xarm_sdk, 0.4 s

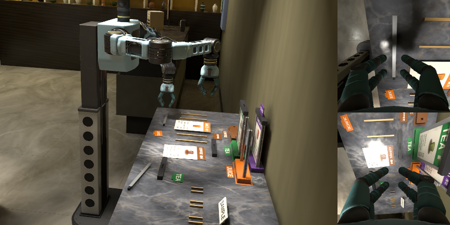R 507 -161 319, 4 0 -100, 100 -2 4, 20, tips 18 -18 131, 19 18 131, -19 18 131, -19 -18 131. L 262 272 99, 0 0 -100, 100 2 0, 29, tips 18 23 131, 19 -22 131, -19 -23 131, -19 23 131. Base. Camera 486 -1777 782, -10 94 -34, 99 12 5
right.set_servo_cartesian([506.7, -161.4, 319.0, 177.9, -0.2, 88.8])
right.set_gripper_position(149)
right.move_thumb(18.4, -18.2, 131.0)
right.move_index(18.6, 17.7, 131.1)
right.move_middle(-18.6, 17.7, 131.0)
right.move_ring(-18.6, -18.3, 131.4)
left.set_servo_cartesian([261.9, 272.4, 99.0, 179.9, 0.1, 91.1])
left.set_gripper_position(224)
left.move_thumb(18.5, 23.1, 131.3)
left.move_index(18.6, -22.5, 131.0)
left.move_middle(-18.6, -23.0, 131.1)
left.move_ring(-18.6, 22.5, 130.9)
base.move(0.0, 0.0, 0.0)

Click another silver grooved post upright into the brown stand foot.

right.set_servo_cartesian([506.5, -161.5, 319.1, 177.9, -0.2, 88.8])
right.move_thumb(18.4, -17.3, 131.2)
right.move_index(18.6, 17.6, 131.1)
right.move_middle(-18.6, 18.2, 131.3)
right.move_ring(-18.6, -18.2, 131.5)
left.set_servo_cartesian([263.6, 264.8, 34.4, 180.0, 0.1, 90.6])
left.set_gripper_position(227)
left.move_thumb(18.5, 23.3, 131.3)
left.move_index(18.6, -22.8, 131.1)
left.move_middle(-18.6, -23.3, 131.2)
left.move_ring(-18.6, 22.9, 131.0)
base.move(0.1, -0.1, 0.0)
